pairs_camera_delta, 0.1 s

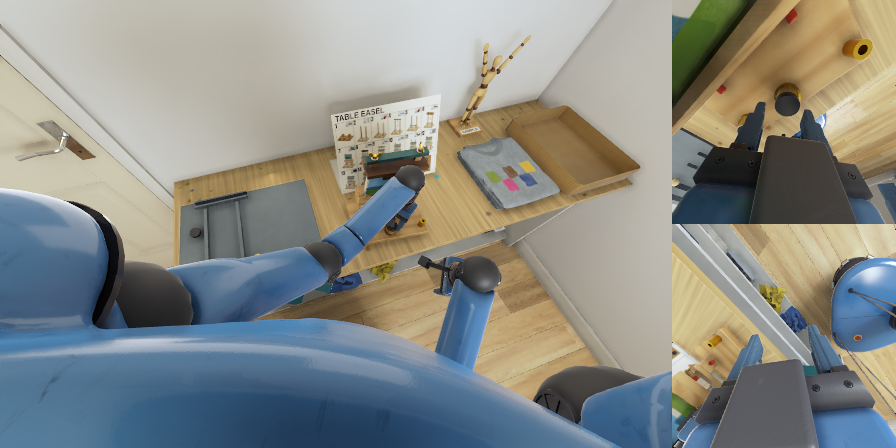R 309 160 715, 8 26 96, -22 95 -24, 66. L 193 -8 836, 0 49 87, 78 55 -30, 52. Base. Camera 1558, 0 -48 -88

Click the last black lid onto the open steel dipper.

R: position x=+0 y=+0 z=+0 | L: position x=-33 y=-5 z=-13 rotation rx=+1.5 ry=+1.5 rz=-0.3 | base forward=+0 left=+0 turn_left=+0.0
